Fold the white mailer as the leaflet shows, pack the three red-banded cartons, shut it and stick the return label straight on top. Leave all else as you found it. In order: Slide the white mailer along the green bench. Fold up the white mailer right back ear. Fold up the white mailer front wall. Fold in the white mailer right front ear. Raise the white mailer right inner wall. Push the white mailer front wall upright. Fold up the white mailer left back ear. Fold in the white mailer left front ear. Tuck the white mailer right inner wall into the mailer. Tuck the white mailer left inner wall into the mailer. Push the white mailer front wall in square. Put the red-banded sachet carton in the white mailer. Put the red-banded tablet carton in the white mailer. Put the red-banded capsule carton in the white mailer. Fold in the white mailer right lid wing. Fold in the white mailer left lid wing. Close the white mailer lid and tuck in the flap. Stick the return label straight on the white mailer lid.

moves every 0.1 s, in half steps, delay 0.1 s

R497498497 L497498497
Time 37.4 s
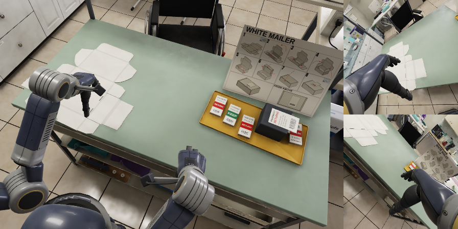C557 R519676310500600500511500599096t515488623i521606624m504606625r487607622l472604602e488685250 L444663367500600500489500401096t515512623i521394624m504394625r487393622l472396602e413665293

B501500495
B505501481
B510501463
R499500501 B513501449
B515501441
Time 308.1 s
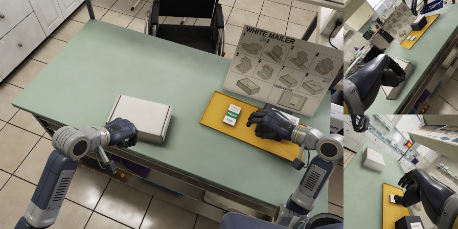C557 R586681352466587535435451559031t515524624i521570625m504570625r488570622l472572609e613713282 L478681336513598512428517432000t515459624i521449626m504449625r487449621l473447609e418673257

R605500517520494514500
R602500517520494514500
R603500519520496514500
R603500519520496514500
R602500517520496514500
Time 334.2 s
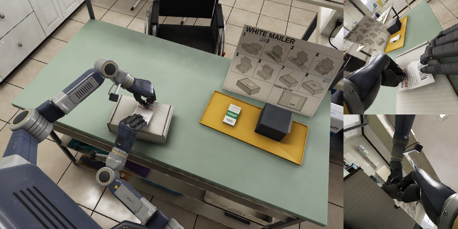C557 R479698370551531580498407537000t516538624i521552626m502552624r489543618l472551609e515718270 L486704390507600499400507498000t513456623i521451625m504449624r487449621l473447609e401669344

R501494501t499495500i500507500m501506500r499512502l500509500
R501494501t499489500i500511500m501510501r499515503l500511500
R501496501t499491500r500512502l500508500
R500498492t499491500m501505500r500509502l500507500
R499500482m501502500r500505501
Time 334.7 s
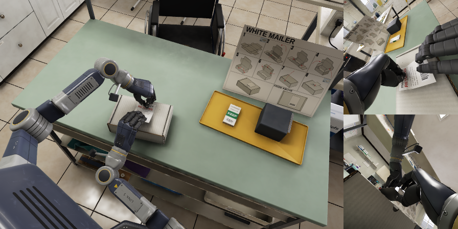C557 R479697371551531580497407537023t516526624i521564625m503564625r488561621l472565610e515718271 L486704390507600499400507498000t513456623i521451625m504449624r487449621l473447609e401669344

R494500475t497499500
R492498469t496502500i500497500m500496500r500496500l501494500
R489496463t496505499i500496500r500495500
R492496466497498503500t497505499i500496500m500495500r500495500
R510482476487494510500t497506499i500501500m500501500r500496500l500497500
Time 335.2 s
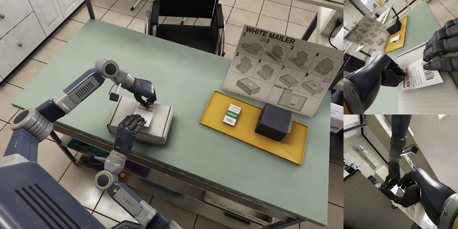C557 R479697366551531580498407537028t519520625i521563625m504563625r488562622l473564610e516718268 L487704390507600498400507498000t514456623i521451625m504450624r487449621l473447609e401670344

R534474492476490515500t499513498i500497499m500499500r500497500l500497500
R548472506473486518500t501524494i499490497m500496498 L499532501
R547476510473486518500t499504500i500497500m500496500r500495500l500494500
R545484514473486518500t499498502i500499501m500496501r500495500l500494500 L497534500
R544492519474486520500t499495503i501501502m500497501r500495500l500494500
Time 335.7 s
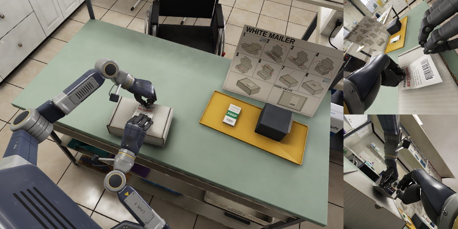C557 R486692363538552577505416554002t516540621i520556624m504558624r488557622l473559610e518720261 L487704390508600499400508498000t513455622i521451625m504449624r487449621l473447609e401670344

R542502520474488520500t500501501i500497501m500495500r500496500
R541508524473488518500t500504500i500496500m500495500
R539510528473486518500t500505500i500494500m500495500
R537514526474486517500t500504500i500495500
R531530520480488514500t500504500
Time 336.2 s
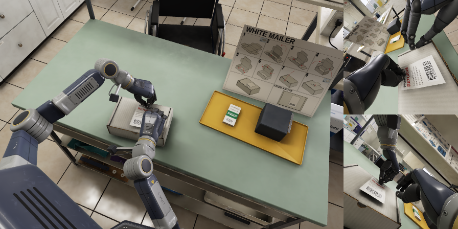C557 R496693369517575564510434574000t515538624i521554626m504552625r488551622l473553610e519719264 L487704390508600499400508498000t513455622i521451625m503449624r487449621l473447609e401670344

R521544516486492511500t501504499i500496499m500499500
R511544509t502519492i499488495m501495497
R503532503497500503500t505533483i498481491m501491495
R501518501499500501500t504526488i498485493m501493497
Rt503514493i499490495m500496498
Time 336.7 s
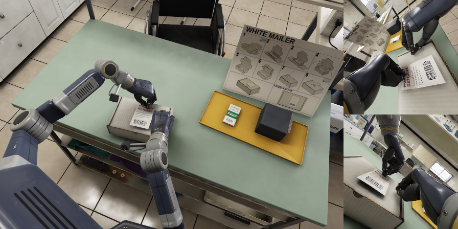C557 R500702371507583556510444582000t514545623i522550626m504549624r488551622l473553610e520720262 L487704390508600499400508498000t513455622i521451625m503449624r487449621l473447609e401670344

Rt501504498i500494498m500499500
Rt500497500i500498499m499501500
hold
hold
R500504503
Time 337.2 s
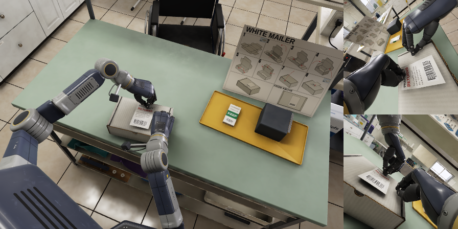C557 R500703371507583556510444582000t514542623i522551625m503550625r488551622l473553610e520720262 L487704390508600499400508498000t513455622i521451625m503449624r487449621l473447609e401670344

R500504506m500499500
hold
Rm501499500
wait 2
R501504501
R501510501t501502500
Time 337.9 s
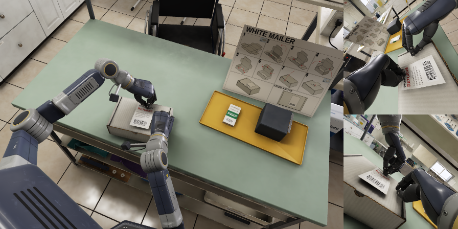C557 R500703372507583556510444582000t514542623i522551625m504550625r488551622l473553610e520720262 L487704390508600499400508498000t513455622i521451625m503449624r487449621l473447609e401670344

R501514501
R501516501
R500518503t502514494i498490496m500495497
R501516504t504527485i497482492m500491495
Rt505532480i497478489m501489494
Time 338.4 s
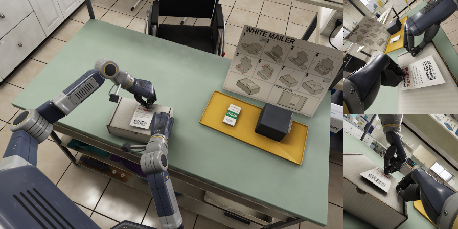C557 R500705371507582557510443582000t514546621i522552626m504550625r488551622l473553610e520720260 L487704390508600499400508498000t513455622i521451625m503449624r487449621l473447609e401670344

Rt506528483r500496500l500496500
Rt505523488i498482492m501491496
R500512503t504518491i499484493m499492496 L499528501
R500518503t503514494i499487495m500493497r501496498 L499518501
R500522503t504509497i500489496m502495498 L499512501
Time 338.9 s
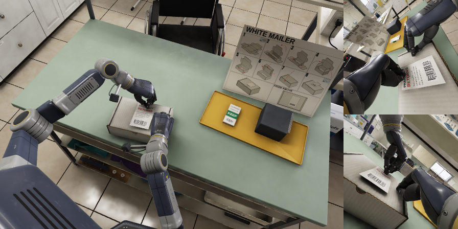C557 R500705372507582557510443581000t512547621i518552626m503549625r487549622l473549610e520720260 L487704390508600499400508498000t513455622i521451625m503449624r487449621l473447609e401670344

R500524503t504504499i502491497m501497499r500497499 L499510501
R499528501t502500501i499494498m500498500r500499499 L503508494
R499532501m500498499 L514508480499498504500
R500534503 L516506465499496504500m501503499
R500534503 L506506455
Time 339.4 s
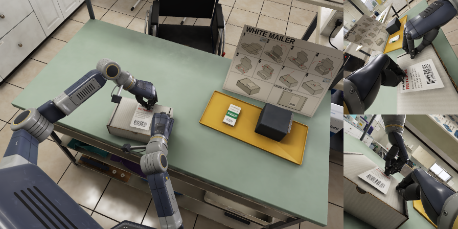C557 R500705372508581558510441581000t513548622i522552626m503550625r487549622l473549610e520720259 L488704387505600499400505497000t512456623i521452625m503449624r487449621l473447609e401670344

R500536503r500499500 L493506450
R500538503 L489506452
L487506453
R501538504 L487506453
L482506465
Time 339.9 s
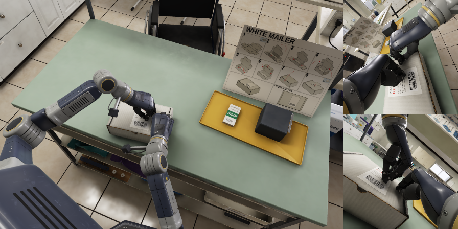C557 R500705372508581559509441580000t513549622i522553626m503551625r487550622l473549610e520720259 L486704374505600499400505496000t512456623i521452625m504449625r487449621l473447609e394674341

L468506484
L462506507
L467508524
L483508537
L498508547
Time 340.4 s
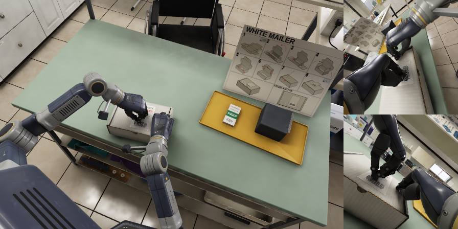C557 R500705372508581559509441580000t513549622i522553626m503551625r487550622l473549610e520720259 L479704374506600499400506496000t513456623i521451625m504449625r487449621l473447609e388677337

L508510551
L513510552
L513510552
L511510554
L508510542
